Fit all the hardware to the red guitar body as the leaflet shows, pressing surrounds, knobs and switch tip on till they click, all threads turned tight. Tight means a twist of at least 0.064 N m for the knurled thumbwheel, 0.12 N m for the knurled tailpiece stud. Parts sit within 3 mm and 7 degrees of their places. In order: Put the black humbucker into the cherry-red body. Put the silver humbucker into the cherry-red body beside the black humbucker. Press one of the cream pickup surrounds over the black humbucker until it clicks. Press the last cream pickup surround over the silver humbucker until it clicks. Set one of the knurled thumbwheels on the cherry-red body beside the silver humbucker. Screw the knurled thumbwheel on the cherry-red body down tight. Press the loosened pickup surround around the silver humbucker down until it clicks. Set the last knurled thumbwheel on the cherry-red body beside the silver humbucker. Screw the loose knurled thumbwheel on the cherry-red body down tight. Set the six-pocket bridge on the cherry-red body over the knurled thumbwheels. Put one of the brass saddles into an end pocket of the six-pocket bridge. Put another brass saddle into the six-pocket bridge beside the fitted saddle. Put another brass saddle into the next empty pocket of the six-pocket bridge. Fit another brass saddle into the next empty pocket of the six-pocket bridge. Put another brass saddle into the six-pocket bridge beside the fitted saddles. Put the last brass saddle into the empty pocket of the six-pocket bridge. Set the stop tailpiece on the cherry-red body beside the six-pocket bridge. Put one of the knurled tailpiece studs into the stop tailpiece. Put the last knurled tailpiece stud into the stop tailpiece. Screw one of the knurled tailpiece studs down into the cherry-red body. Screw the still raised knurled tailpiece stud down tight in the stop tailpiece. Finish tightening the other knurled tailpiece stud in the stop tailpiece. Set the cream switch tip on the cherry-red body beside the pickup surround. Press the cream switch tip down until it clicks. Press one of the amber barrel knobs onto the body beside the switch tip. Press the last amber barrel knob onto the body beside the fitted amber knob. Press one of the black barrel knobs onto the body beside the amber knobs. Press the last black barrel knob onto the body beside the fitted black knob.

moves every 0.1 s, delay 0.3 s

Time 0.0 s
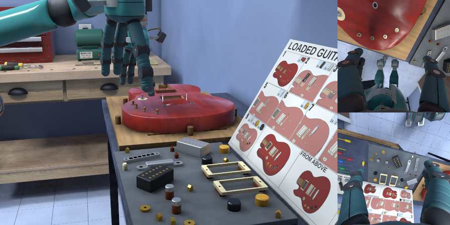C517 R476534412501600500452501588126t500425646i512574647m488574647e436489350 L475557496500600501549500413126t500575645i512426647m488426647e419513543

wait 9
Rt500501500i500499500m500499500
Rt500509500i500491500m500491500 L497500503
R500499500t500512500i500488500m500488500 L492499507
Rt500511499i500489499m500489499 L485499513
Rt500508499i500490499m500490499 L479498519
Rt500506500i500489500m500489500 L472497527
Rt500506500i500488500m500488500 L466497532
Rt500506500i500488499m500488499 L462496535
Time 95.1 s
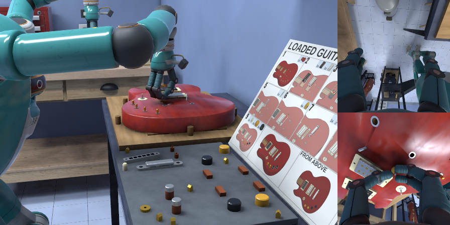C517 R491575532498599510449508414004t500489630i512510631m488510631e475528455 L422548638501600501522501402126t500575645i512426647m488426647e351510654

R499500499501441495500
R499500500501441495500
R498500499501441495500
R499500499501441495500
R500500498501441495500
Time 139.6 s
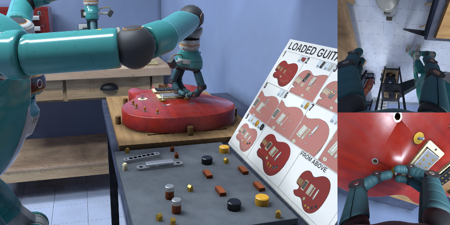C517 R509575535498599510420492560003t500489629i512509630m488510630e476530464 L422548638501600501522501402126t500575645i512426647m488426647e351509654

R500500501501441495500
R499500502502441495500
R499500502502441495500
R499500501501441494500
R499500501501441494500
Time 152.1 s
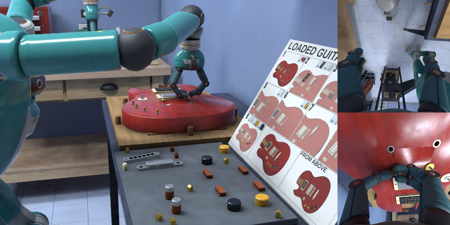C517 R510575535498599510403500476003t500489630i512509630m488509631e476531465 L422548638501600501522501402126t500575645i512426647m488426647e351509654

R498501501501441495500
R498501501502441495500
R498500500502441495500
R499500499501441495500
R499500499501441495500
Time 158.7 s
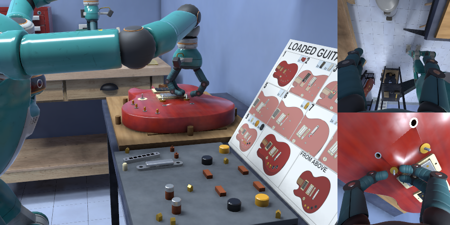C517 R509575535500600503406499533021t500480629i512518631m488518631e476531469 L422548638501600501522501402126t500575645i512426647m488426647e351509654

R501500501504446499500
R500500500503456499500
R500500500502468500500
R500501500501482500500
hold
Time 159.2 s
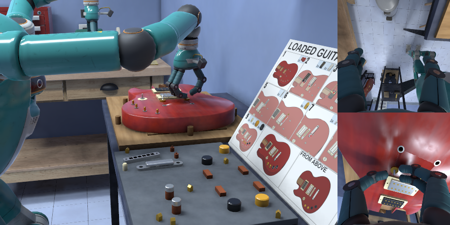C517 R509575535500600509422505438021t500480629i512518631m488518631e476532466 L422548638501600501522501402126t500575645i512426647m488426647e351509654

R500500500
hold
R500500500
R500503500
R500505500
R500505500
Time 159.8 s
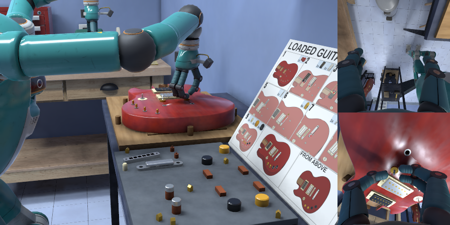C517 R509575535498599510438507422021t500480629i512518631m488518631e476532466 L422548638501600501522501402126t500575645i512426647m488426647e351509654

R499503501
R499502501
R500502500
hold
hold
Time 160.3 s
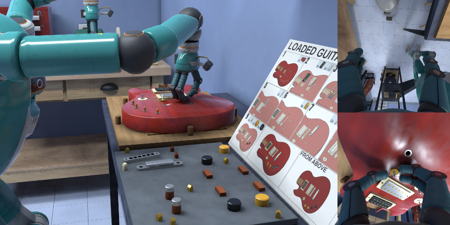C517 R509577536498599510437507422021t500480629i512518631m488518631e476533465 L422548638501600501522501402126t500575645i512426647m488426647e351509654

hold
Rt500505500i500495500m500495500
hold
Ri500495500m500495500
Rt500503500i500495500m500495500
Rt500503500i500495500m500495500
Rt500503500i500495500m500495500
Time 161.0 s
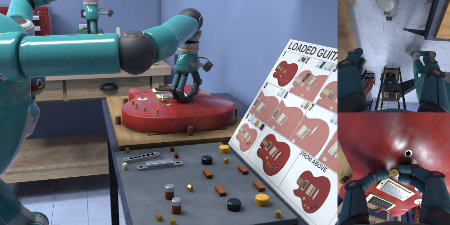C517 R509578536498599510437507422014t500484629i512515631m488515631e476533465 L422548638501600501522501402126t500575645i512426647m488426647e351509654

Rt500498500i500494500m500500499
Ri500494499
Rt500504498i500497498m500496498
Rt500511494i500493494m500491496
Rt500516490i500488491m500486493
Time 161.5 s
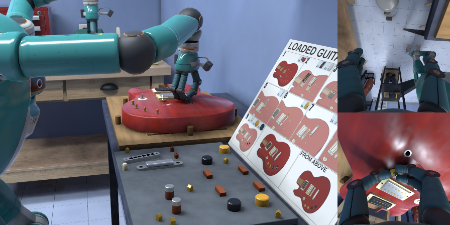C517 R509577535498599510437507422008t500486630i512510632m488511632e476533465 L422548638501600501522501402126t500575645i512426647m488426647e351509654

Rt500518488i500486490m500484491
R500500501500503501500m500483491
R500500501500510501500
R500500501500516501500m500483490
R500501501500518501500
R500501501500518502500
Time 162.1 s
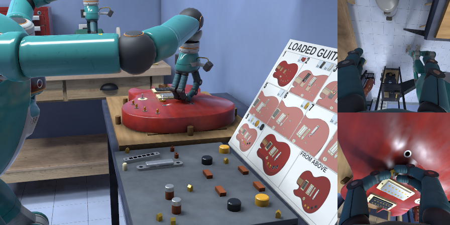C517 R509577535498599510434506425007t500486630i512509631m488512631e476533465 L422548638501600501522501402126t500575645i512426647m488426647e351509654

R500500501499518502500
R500501501499518501500
R500500501500518501500
R500500501500514501500
R500500501500507501500
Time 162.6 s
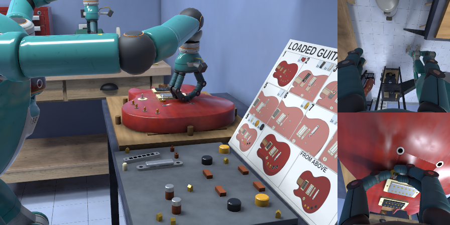C517 R509577535498599510414503449007t500486630i512508631m488513631e476533465 L422548638501600501522501402126t500575645i512426647m488426647e351509654

Ri500488492m500481489
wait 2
Rt500510494i500494496m500490495
Rt500500499i500500499m500499500
Rt500498500i500502500m500501500
Rt500497500i500503500m500503500
Rt500495500i500505500m500505500
Rt500493500i500513500m500508500
